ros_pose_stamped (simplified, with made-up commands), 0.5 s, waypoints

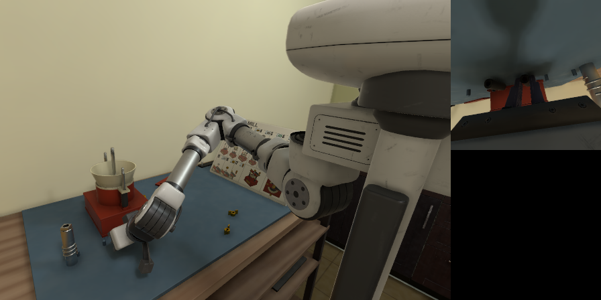R 626 239 928, 74 1 -67, -2 100 0, 16. Base. Camera 90 435 1362, 65 -69 -30, -71 -70 7
pose: {position: {x: 0.6258, y: 0.2388, z: 0.9282}, orientation: {x: -0.010, y: 0.913, z: 0.004, w: 0.407}}
gripper: {position: 0.0164}
base: {forward: 0.0000, left: 0.0000, turn_left: 0.000}

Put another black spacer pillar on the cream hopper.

pose: {position: {x: 0.6258, y: 0.2387, z: 0.9428}, orientation: {x: -0.010, y: 0.914, z: 0.004, w: 0.406}}
gripper: {position: 0.0000}
